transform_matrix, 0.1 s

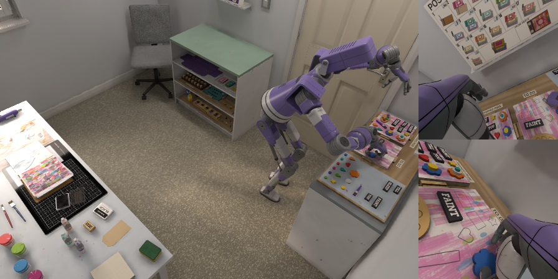R 538 -23 37, 0 0 -100, 95 32 0, 28, tips 16 17 106, 16 77 107, 6 44 74, -10 40 66. L 475 162 399, 0 0 -100, -100 0 0, 96, tips 15 12 123, 21 -106 124, 4 -106 125, -13 -107 122. Base. Camera 321 -1618 1440, -37 59 -72, 84 54 1
right matrix: -0.317 0.948 -0.003 0.538 0.948 0.317 0.001 -0.023 0.002 -0.003 -1.000 0.037; gripper: 0.028; thumb: 0.016 0.017 0.106; index: 0.016 0.077 0.107; middle: 0.006 0.044 0.074; ring: -0.010 0.040 0.066
left matrix: 0.001 -1.000 0.001 0.475 -1.000 -0.001 0.002 0.162 -0.002 -0.001 -1.000 0.399; gripper: 0.096; thumb: 0.015 0.012 0.123; index: 0.021 -0.106 0.124; middle: 0.004 -0.106 0.125; ring: -0.013 -0.107 0.122
base: 0.000 0.000 0.000

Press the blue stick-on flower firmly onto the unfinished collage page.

right matrix: -0.321 0.947 0.000 0.537 0.947 0.321 -0.003 -0.026 -0.002 -0.001 -1.000 0.043; thumb: 0.016 0.018 0.106; index: 0.016 0.076 0.107; middle: 0.006 0.044 0.073; ring: -0.010 0.040 0.065
left matrix: 0.001 -1.000 0.000 0.477 -1.000 -0.001 0.002 0.162 -0.002 0.000 -1.000 0.399
